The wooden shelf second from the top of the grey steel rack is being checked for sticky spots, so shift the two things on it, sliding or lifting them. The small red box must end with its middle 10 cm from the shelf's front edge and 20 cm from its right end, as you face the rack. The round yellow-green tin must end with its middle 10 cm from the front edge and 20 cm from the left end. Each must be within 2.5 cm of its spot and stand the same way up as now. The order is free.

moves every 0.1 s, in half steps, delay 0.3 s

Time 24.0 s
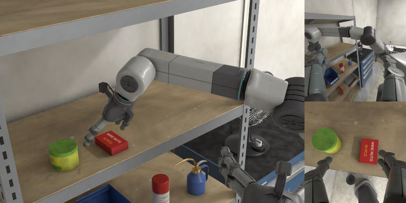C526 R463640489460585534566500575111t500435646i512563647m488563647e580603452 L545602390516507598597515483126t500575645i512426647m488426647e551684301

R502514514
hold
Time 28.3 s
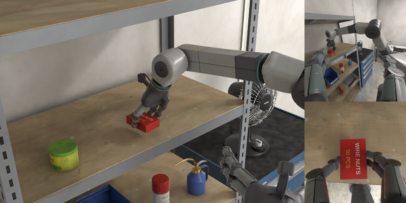C526 R488648521467588534570498572053t500460645i512531646m488531646e593592457 L546601390516507598597515483126t500575645i512426647m488426647e551684301

R590502580500494500500e520488514
R586508578500494500500e514492515
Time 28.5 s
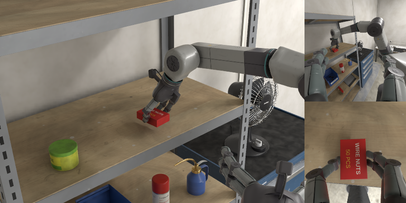C526 R498648531466588533567498574053t500460645i512531646m488531646e597590458 L545602390516507598597515483126t500575645i512426647m488426647e551684301

R582512577500494500500e502500511
R572516567e496502511
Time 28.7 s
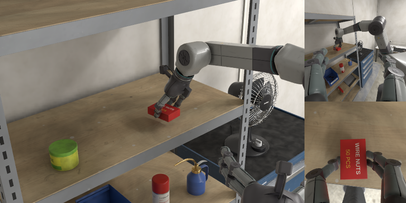C526 R507648540466588532565498576053t500460645i512531646m488531646e600588459 L545602390516507598597515483126t500575645i512426647m488426647e551684301

R560518555e492504511
R539518535e487504504
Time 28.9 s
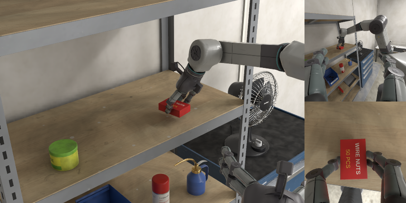C526 R515649548465588531563498577053t500460645i512531646m488531646e602587461 L546601390516507598597515483126t500575645i512426647m488426647e551684301

R527520521e487504504
R515516509e493502503
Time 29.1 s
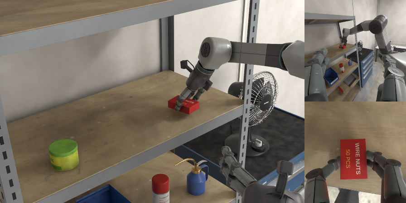C526 R523651555464589530562499578053t500460645i512531646m488531646e602587462 L546602390516507598597515483126t500575645i512426647m488426647e551684301

R508510501502500500500e497502504
Re498502502
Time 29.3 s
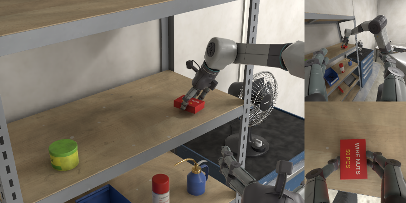C526 R526652559464589530562499578053t500460645i512531646m488531646e601587463 L545602390516507598597515483126t500575645i512426647m488426647e551684301

hold
R502500500
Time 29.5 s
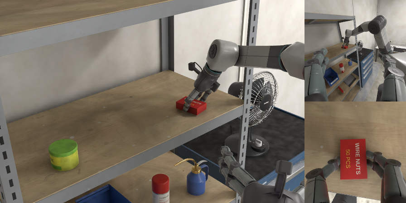C526 R529655561465589530562498578053t500460645i512531646m488531646e601587463 L545602390516507598597515483126t500575645i512426647m488426647e551684301

hold
Rt500516498i500487498m500489498
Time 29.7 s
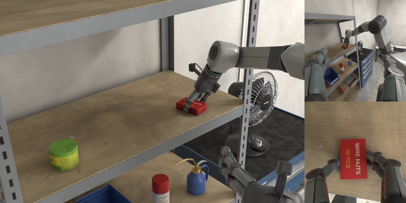C526 R529656561464588531562498578053t500460645i512531646m488531646e601587463 L545602390516507598597515483126t500575645i512426647m488426647e551684301

Rt500505500i500496500m500496500
R502502500t500499500i500501500m500501500
Rt500499500i500501500
Rt500499500i500502500m500502500
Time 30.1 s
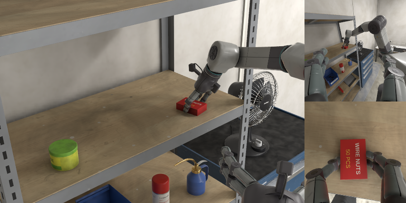C526 R529656561465588531562498578054t500460645i512531646m488531646e601587463 L545602390516507598597515483126t500575645i512426647m488426647e551684301

Rt500499500i500502500m500503500
R506500501t500495500i500508500m500509501
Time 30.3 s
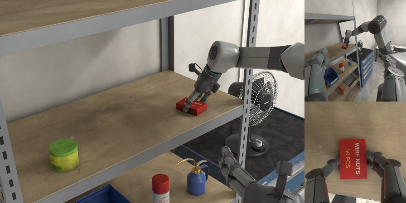C526 R529656561464588531562498578056t500458645i512532647m488531646e601587463 L545602390516507598597515483126t500575645i512426647m488426647e551684301

R511488496t500489500i500514500m500519500
R520474487t500483500i500519500m500528500
R535454474498500500500t500482500i500520500m500527499
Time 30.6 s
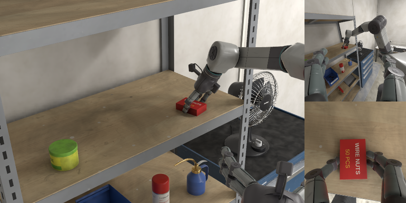C526 R529656560464588531562498578059t500457645i512534647m488532646e601587463 L545602390516507598597515483126t500575645i512426647m488426647e551684301

R551440462496500497500t500484500i500519500
R567432453491502492500t500492500m500508500
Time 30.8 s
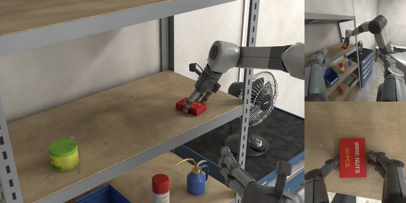C526 R529655560465588531562498578074t500451646i512542647m488542647e601587463 L545602390516507598597515483126t500575645i512426647m488426647e551684301

R574436448488504490500t500498500
R571446451488504490500
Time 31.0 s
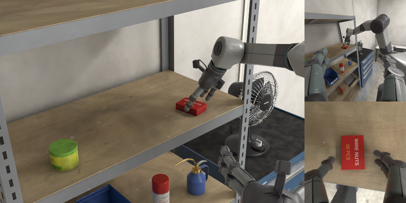C526 R533650557465589530562498578100t500439646i512554647m488559646e604586460 L545602391516507598597515483126t500575645i512426647m488426647e551684301

R560462460490504490500t500502500e529496475
R545476473491504492500m500499500e532492489
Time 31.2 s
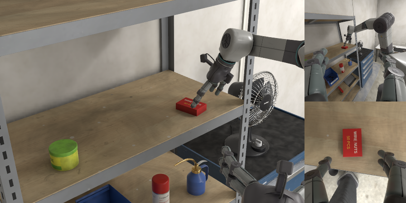C526 R540643552467590528563499578113t500433646i512562647m488564646e608586455 L546601390516507598597515483126t500575645i512426647m488426647e551684301

R531484483495502495500e525494496
R517492493
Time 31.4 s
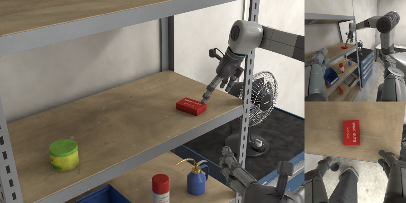C526 R547639547471592525564500577112t500435646i512563647m488564646e611585450 L546601390516507598597515483126t500575645i512426647m488426647e551684301

hold
hold
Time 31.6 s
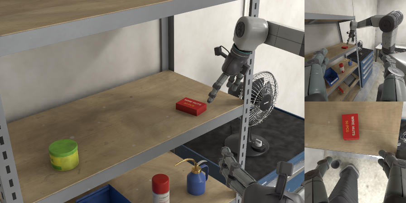C526 R551636544473594523565500576111t500436646i512563647m488564647e615585448 L545602390516507598597515483126t500575645i512426647m488426647e551684301

hold
hold
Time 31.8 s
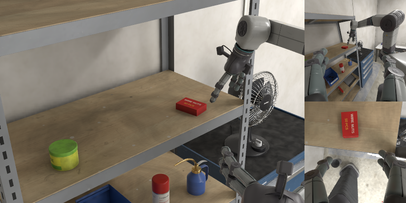C526 R553636543474594522565500576110t500436646i512563647m488563647e616584448 L546602390516507598597515483126t500575645i512426647m488426647e551684301

hold
hold
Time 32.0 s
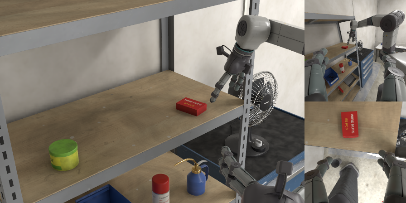C526 R552636543474594522565500576110t500436646i512563647m488563647e616584448 L545602390516507598597515483126t500575645i512426647m488426647e551684301

R504498499
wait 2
R502498500
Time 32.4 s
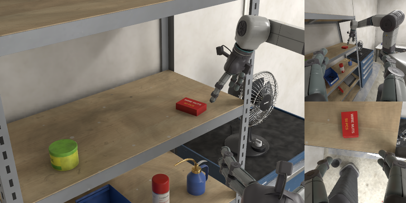C526 R552636543474594522565500576110t500436646i512563647m488563647e616584448 L545602390516507598597515483126t500575645i512426647m488426647e551684301

hold
hold
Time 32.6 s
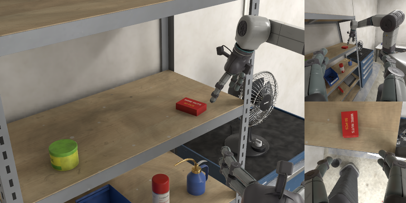C526 R553636543474594522565500576110t500436646i512563647m488563647e616584448 L545602390516507598597515483126t500575645i512426647m488426647e551684301

hold
hold
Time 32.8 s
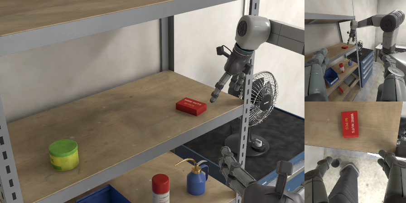C526 R553636543474594522565500576110t500436646i512563647m488563647e616584448 L545602390516507598597515483126t500575645i512426647m488426647e551684301

hold
hold
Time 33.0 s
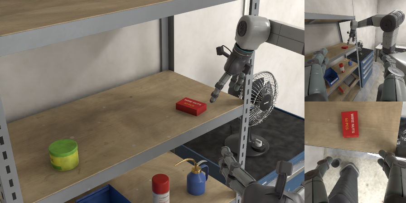C526 R552636543474594522565500576110t500436646i512563647m488563647e616584448 L545602390516507598597515483126t500575645i512426647m488426647e551684301

hold
hold
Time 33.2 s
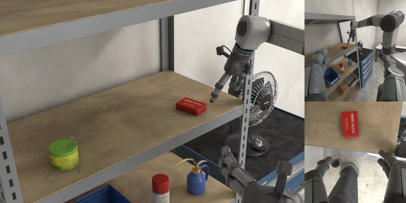C526 R552636543474594522565500576110t500436646i512563647m488563647e616584448 L545602390516507598597515483126t500575645i512426647m488426647e551684301

done
